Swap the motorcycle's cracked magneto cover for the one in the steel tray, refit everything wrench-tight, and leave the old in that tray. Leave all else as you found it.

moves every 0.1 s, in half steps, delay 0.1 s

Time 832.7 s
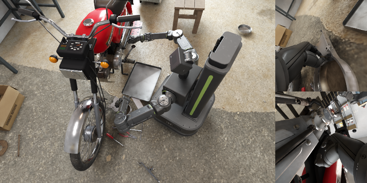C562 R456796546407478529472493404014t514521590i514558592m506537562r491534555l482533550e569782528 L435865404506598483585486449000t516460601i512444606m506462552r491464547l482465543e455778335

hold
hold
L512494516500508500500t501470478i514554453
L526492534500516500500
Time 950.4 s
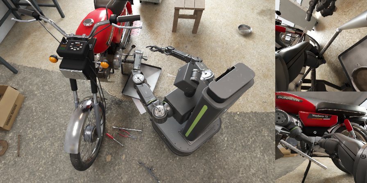C562 R505819521412534467453429552000t528568579i524596600m505534556r492531555l480530551e602804472 L476827515472595512482507402000t508460601i516470599m506462552r492464547l482465543e483775413

R499498492502506501500l501501497 L500494497
R499500477506518505500t500498500m500500499 L500490494t503501501i501498502
R498502466508530509500t499499500r500500499 L499490492
R497504458511536512500 Lt503502501i498498501m500500501r500500501
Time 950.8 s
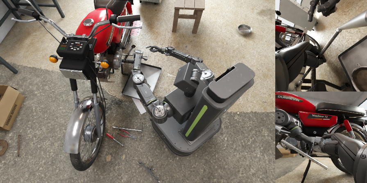C562 R505819521411534469454428553000t528566580i524592602m505534554r492532550l482531546e604806471 L476827515472595512482507402000t509461602i518467601m506462552r492464547l482465543e483775413

R497504458511536512500t499500500 Lt503503501i498496502m500501502r500501502l500501501
R496504456511536512500 Lm500501503r500501503l500501502
R500516473509530511500 Lt504502501m500501503l500501502
R503538500506520508500 Lt505501501i499498501r500501502
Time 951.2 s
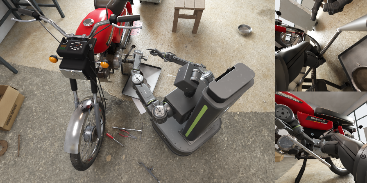C562 R505820515405529489470423556000t527566580i524592602m505534554r492532549l482532546e610818461 L476826514472595512482507402000t508462602i516465603m506462554r492464548l482466543e481775412

R506570521505508504500 L500496500i499499500m500500502l501500501
R504598522504502501500 Lt506500501i499500500
R498610499504500498500 Lt506499500i500501499m500500501r500500499
R493606462504500498500 L500496497t506498500
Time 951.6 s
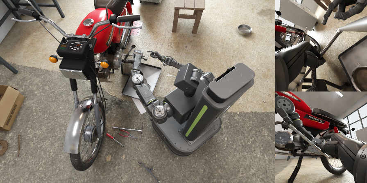C562 R505830516403525500479419555000t527566580i524592602m505534554r492532549l482532546e605824456 L476826514472595512482507402000t507463603i515465603m506463556r492465550l482466545e481775412

R486582424504500498500 Lt506496500i500503499l500500499
R482546396506500500500 Lm500500499
R480498389506500500500 Lt507494499i501503499r500499499
R480450398506500500500i500498501 Ll500499499
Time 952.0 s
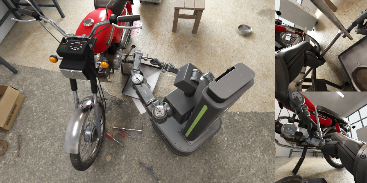C562 R503845506403526501479418553000t527566580i524594601m505534554r492532549l482532546e602830448 L476826514472595512482507402000t507464603i515465603m506463556r492465549l482466545e481775412

R487412430506500500500
R494386468506498500500i501499501 L500498500t505495499
R504384517506498500500 Lt505494499i499504498m500500499r500500499
R511400560506498500500
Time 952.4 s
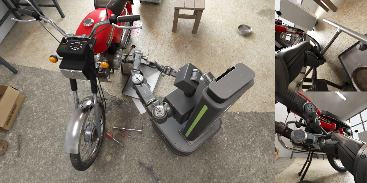C562 R501837493404526503479417551000t527566580i523591602m505534554r492532549l482532546e609833442 L476826514472595512482507402000t509463603i517466602m505463554r492464549l482465544e481775412

R517436592506500500500
R520478613506500500500 L500498497i501505497l500500499
R520526611 Lr499499499
R517568592504500498500 Li501506497
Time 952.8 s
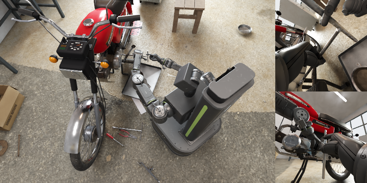C562 R503822503404527502478416549000t527566580i525590603m505534554r492532549l482532546e611826453 L476826514472595512482507402000t507463603i515465603m505462553r492464548l482465544e482775412

R511598552504502498500i500502499 L498496499m500500499
R502614507504502498500i499502499 L498496499
R493604459504502498500i499502499
R486582419504500498500 Lt506496499i500504498
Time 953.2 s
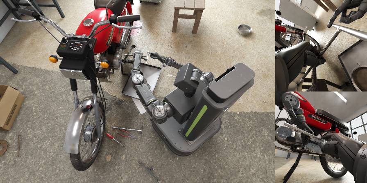C562 R505836517404527503478414546000t527566580i525593602m505534554r492532549l482532546e601823457 L476826514472595512482507402000t507463603i516465603m505462553r491464547l482465543e482775412

R480538395504500498500i499499500 Lt506498500i500501500m500500501r500501501l500500501
R480492387507500498500i500498501 Lm500500503r500501502l501501502
R482444402i500497501
R488406431506500500500i501497501 Lm500501503r500501502l501501502
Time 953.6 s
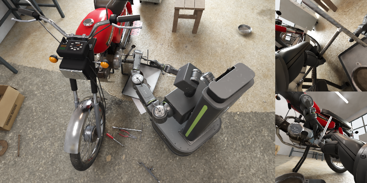C562 R503846504404527504477413544000t527566580i523595601m505534554r492532549l482532546e603830447 L476826514472595512482507402000t507463604i516465603m505462553r491464548l481465543e481775412

R495386475506498500500
R504384522506498500500 L498498499t506496499i500502499
R511406566506498500500 Li500503499
R518438601506500500500e492450567 Li500504498r500499499l500499499
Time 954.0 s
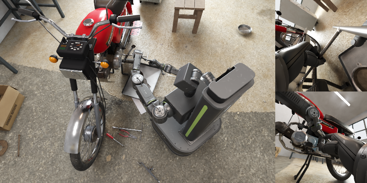C562 R501831494404528505476412542000t527566580i524591602m505534554r492532549l482532546e611831446 L476826514472595512482507402000t508464604i516465603m505463555r491465550l482466545e482775412

R520484613506500500500i500502499 Lm500500499
R520532611 Lt506496499i500505498
R516574585506500500500 Lt506494499r500500499l500500499
R509604548 Li500504498
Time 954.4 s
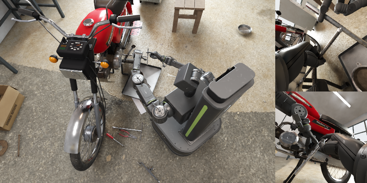C562 R504824513404528505476411538000t527566580i525591602m505534554r492532549l482532546e608823457 L476826514472595512482507402000t508464604i516465603m505462554r491464549l482466545e482775413

R503608505504502498500 Li500505498m500500499r500500499
R497596470504502498500i499499501
R492572451i499499501 Lt507494498
R489548443i499499501 Lr500499499l500499499
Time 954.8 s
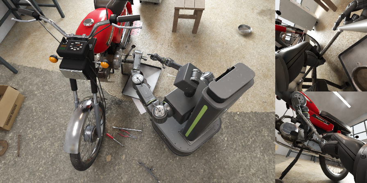C562 R505839518404528506476410536000t527566580i525594601m505534554r492532549l482532546e597823457 L475826514472595512482507402000t507464604i515465603m505463554r491465548l482466544e482775412

R491526447501500498500
R493510454i500498501
R495502466
hold
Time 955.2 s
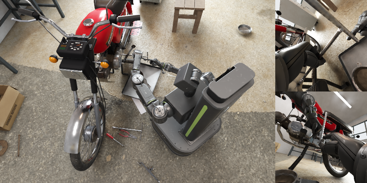C562 R503847508404528507476410535000t527566580i523593602m505534554r492532549l482532546e598827451 L475826514472595512482507402000t507464603i516466602m505462553r491464548l481465543e482775412

hold
Ri501500500
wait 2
R498498499503500500500i501501499
R498496496
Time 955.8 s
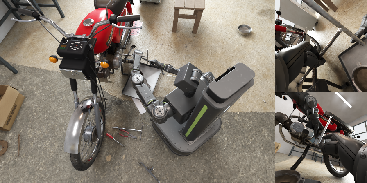C562 R503847506404529507476410535000t527566580i524592602m505534554r492532549l482532546e599828450 L475826514472595512482507402000t507464603i516466602m505462553r491464548l481465543e482775412

R494490473i501500499 L498496499
R490478451i501500500
R487450436i501500500 L497496500
R487420436i501499500 Lt507492498i501504498
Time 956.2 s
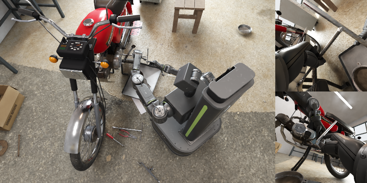C562 R502846501404529507475409535000t527566580i524592602m505534554r492532549l482532546e601830448 L475826514472595512482507402000t507465603i516466602m505462553r491464548l481465543e482775412

R493394462i501500500
R500384497 Lt507491498
R509396545 Lr500500499
R515420580
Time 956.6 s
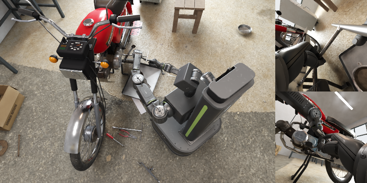C562 R501831496405529508475410535000t527566580i525591602m505534554r492532549l482532546e609831446 L475825514472595512482507402000t507465603i516467602m505462553r491464548l481465543e482775413

R518462604i500502500
R520504611i499502499 L498498499
R516552597i499502499
R513586570 L497498497
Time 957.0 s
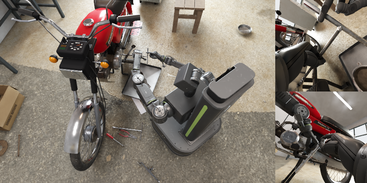C562 R503823511404529507475409534000t527566580i526592602m505534554r492532549l482532546e608823457 L475826514472595512482507402000t507464603i516466602m505462553r492464547l481465543e482775413

R505608525i498501500
R497610482
R489592437 Lt507493498i501505497
R482562405i499497501
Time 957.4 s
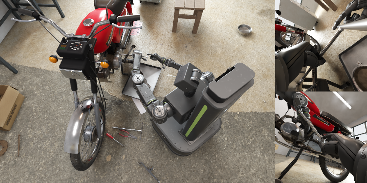C562 R504841517404528507476409534000t527566580i524596601m505534554r492532549l482532546e597821458 L475826514472595512482507402000t507464604i516466602m505462553r492464547l481465543e482775413

R480516389
R480472389i500496502
R486426413i501497501
R491398444 L500496500
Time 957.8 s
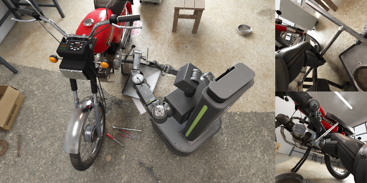C562 R501843499405529508475409535000t527566580i522592602m505534554r492532549l482532546e602830448 L474826514472595512482507402000t507465604i516467602m505462553r492464547l481465543e482775413

R499384492502498501500i502499500
R508388533i502501500 L498498499
R514416576
R518450601i501503499 Lt507490498
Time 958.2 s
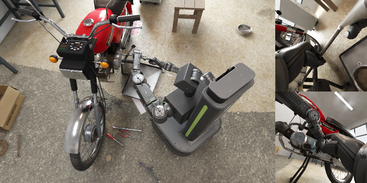C562 R501826498404529507475409534000t527566580i524589603m505534554r492532549l482532546e610829449 L474825514472595512482507402000t507465604i516467602m505462553r492464547l481465543e483775413

R520500611
R520542602
R513582573i499502499 Lt508492498
R507606538
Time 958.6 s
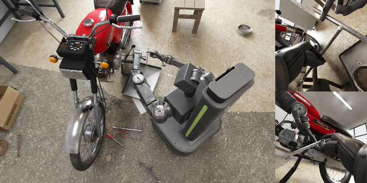C562 R504826516404528507476409534000t527566580i526592602m505534554r492532549l482532546e607821459 L474826514472595512482507402000t507464604i516466602m505462553r492464547l481465543e483775413

R496610486i498501500
R489600445i498499501 L498494499
R484566409i498498501
R481528391
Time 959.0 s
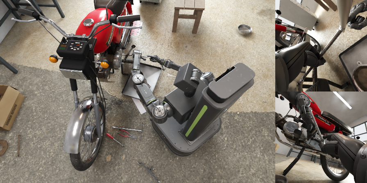C562 R504844514404528507476409534000t527566580i524596601m505534554r492532549l482532546e596822457 L474826514472595512482507402000t507465604i516466602m505462553r492464547l481465543e483775413

R481476391
R485434405i501497501
R490400441
R497386479 L500498497
